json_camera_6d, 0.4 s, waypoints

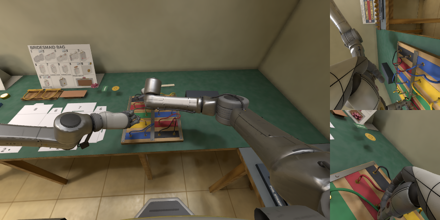R -114 -42 803, 0 66 75, -39 -69 60, 0, tips 19 45 123, 20 57 124, 7 47 74, -11 44 66. L -166 29 582, 9 -24 97, -99 -9 7, 42, tips 12 -11 130, 16 -91 132, 6 -47 80, -11 -44 71. Base. Head -2 49. Camera 629, 0 -66 -75
{"right": {"position": [-0.114, -0.042, 0.803], "rotation": [-0.920, 0.295, -0.259, -0.393, -0.695, 0.603], "gripper": 0.000, "thumb": [0.019, 0.045, 0.123], "index": [0.020, 0.057, 0.124], "middle": [0.007, 0.047, 0.074], "ring": [-0.011, 0.044, 0.066]}, "left": {"position": [-0.166, 0.029, 0.582], "rotation": [-0.068, 0.967, 0.245, -0.993, -0.088, 0.073], "gripper": 0.042, "thumb": [0.012, -0.011, 0.130], "index": [0.016, -0.091, 0.132], "middle": [0.006, -0.047, 0.080], "ring": [-0.011, -0.044, 0.071]}, "base": [0.000, 0.000, 0.000], "head": [-0.040, 0.848]}

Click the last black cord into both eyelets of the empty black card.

{"right": {"position": [-0.114, -0.039, 0.806], "rotation": [-0.920, 0.296, -0.258, -0.392, -0.694, 0.603], "gripper": 0.000, "thumb": [0.023, 0.075, 0.104], "index": [0.026, 0.029, 0.102], "middle": [0.007, 0.048, 0.068], "ring": [-0.011, 0.045, 0.061]}, "left": {"position": [-0.166, 0.029, 0.582], "rotation": [-0.068, 0.967, 0.245, -0.993, -0.088, 0.072], "gripper": 0.043, "thumb": [0.012, -0.011, 0.130], "index": [0.016, -0.090, 0.131], "middle": [0.006, -0.047, 0.079], "ring": [-0.011, -0.044, 0.070]}, "base": [0.000, 0.000, 0.000], "head": [-0.041, 0.848]}
